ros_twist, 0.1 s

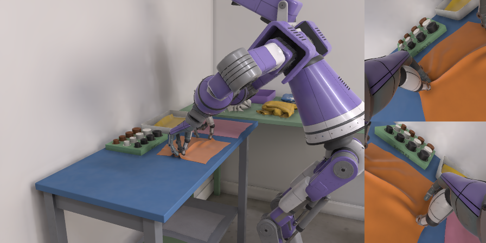R 384 134 23, 0 0 -100, 100 8 0, 25, tips 15 17 124, 15 73 125, 6 43 73, -10 41 66. L 377 325 17, 0 0 -100, -100 0 0, 2, tips 15 -43 125, 22 -56 127, 4 -64 124, -13 -54 122. Base. Camera -249 1374 484, 49 -83 -27, -86 -50 -2

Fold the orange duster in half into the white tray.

right_twist: {linear: {x: 0.003, y: 0.000, z: -0.006}, angular: {x: 0.00, y: 0.00, z: 0.00}}
right_gripper: {position: 0.023}
right_thumb: {thumb_x: 0.000, thumb_y: 0.000, thumb_z: 0.000}
right_index: {index_x: 0.001, index_y: 0.010, index_z: 0.002}
right_middle: {middle_x: 0.000, middle_y: 0.000, middle_z: 0.000}
right_ring: {ring_x: 0.000, ring_y: 0.000, ring_z: 0.000}
left_twist: {linear: {x: 0.000, y: 0.000, z: 0.000}, angular: {x: 0.00, y: 0.00, z: 0.00}}
left_gripper: {position: 0.000}
left_thumb: {thumb_x: 0.000, thumb_y: 0.000, thumb_z: 0.000}
left_index: {index_x: 0.000, index_y: 0.000, index_z: 0.000}
left_middle: {middle_x: 0.000, middle_y: 0.000, middle_z: 0.000}
left_ring: {ring_x: 0.000, ring_y: 0.000, ring_z: 0.000}
cmd_vel: {linear: {x: 0.000, y: 0.000}, angular: {z: 0.00}}
